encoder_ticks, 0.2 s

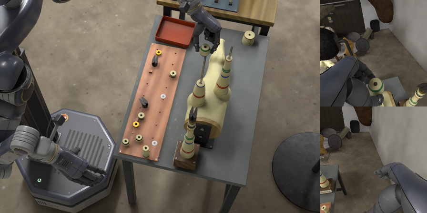R joints 99 42 -48 132 67 -100 41, 352 -337 442, 25 43 -87, 87 -50 0, 96, tips 15 -12 123, 21 106 124, 4 106 125, -13 107 122, -28 104 102. L joints 44 100 -80 82 88 -56 57, 621 122 518, 5 -49 -87, -100 -9 0, 20, tips 15 -21 124, 15 -67 125, 7 -45 62, -10 -43 56, -22 -42 51. Torso joints 679. Base. Camera 685 -826 1847, -11 46 -88, 97 25 1
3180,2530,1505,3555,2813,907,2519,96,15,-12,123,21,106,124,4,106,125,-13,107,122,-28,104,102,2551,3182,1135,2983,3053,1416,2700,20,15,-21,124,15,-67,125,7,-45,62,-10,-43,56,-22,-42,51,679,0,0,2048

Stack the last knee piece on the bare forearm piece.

3180,2530,1506,3555,2814,907,2519,96,15,-12,123,21,106,124,4,106,125,-13,107,122,-28,104,102,2539,3181,1128,2970,3049,1423,2701,5,16,-37,121,17,-53,122,7,-45,63,-10,-43,55,-21,-42,51,679,0,0,2048
